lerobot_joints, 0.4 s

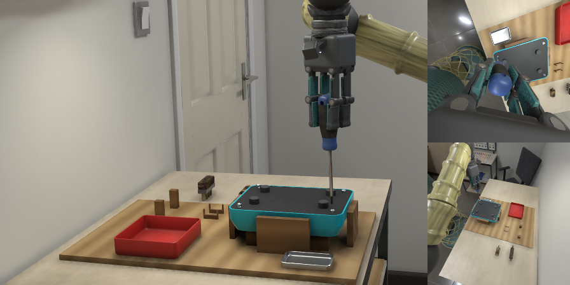R joints 111 19 102 113 -65 -99 -135, 510 114 1119, 0 1 -100, 79 -61 0, 31. Torso joints 530. Base. Camera 394 1362 1339, 25 -95 -20, -97 -25 -4
{"j1.pos": 110.6, "j2.pos": 19.3, "j3.pos": 101.9, "j4.pos": 112.7, "j5.pos": -64.8, "j6.pos": -98.5, "j7.pos": -135.0, "grip.pos": 27, "t1.pos": 529.5, "forward.pos": 0.0, "left.pos": 0.0, "turn_left.pos": 0.0}

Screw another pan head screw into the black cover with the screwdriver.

{"j1.pos": 111.0, "j2.pos": 19.7, "j3.pos": 100.0, "j4.pos": 113.3, "j5.pos": -64.6, "j6.pos": -96.7, "j7.pos": -135.5, "grip.pos": 0, "t1.pos": 528.9, "forward.pos": -0.1, "left.pos": 0.2, "turn_left.pos": 0.0}
